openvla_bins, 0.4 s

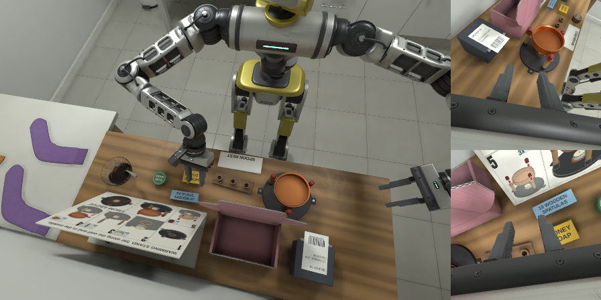R -101 102 770, -5 82 58, -91 -27 30, 38. L 452 128 636, -77 34 55, -11 -91 40, 38. Base. Camera 889, -6 -40 -91

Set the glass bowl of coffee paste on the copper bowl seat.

58 111 146 130 142 143 88 128 128 128 128 128 128 87 128 128 128
